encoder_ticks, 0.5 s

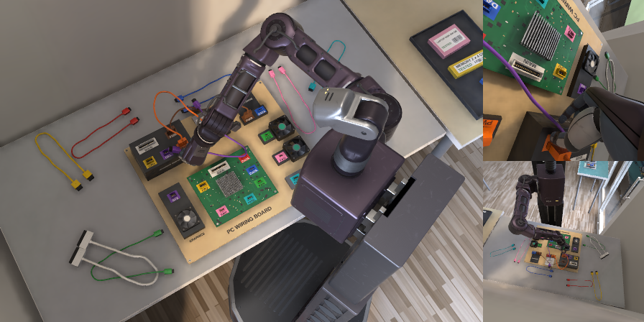R joints 88 15 -123 105 52 -38 -26, 452 54 81, 65 -8 -76, -45 77 -46, 8, tips 13 25 105, 13 54 105, 5 36 63, -8 34 55, -18 33 50. Torso joints 724. Base. Camera -54 519 1583, 23 -33 -92, -77 -64 3
3049,2218,649,3238,2640,1616,1756,8,13,25,105,13,54,105,5,36,63,-8,34,55,-18,33,50,724,0,0,2048

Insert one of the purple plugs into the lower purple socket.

3049,2218,649,3238,2640,1616,1756,0,13,34,105,14,44,105,5,36,63,-8,34,56,-17,33,50,724,0,0,2048
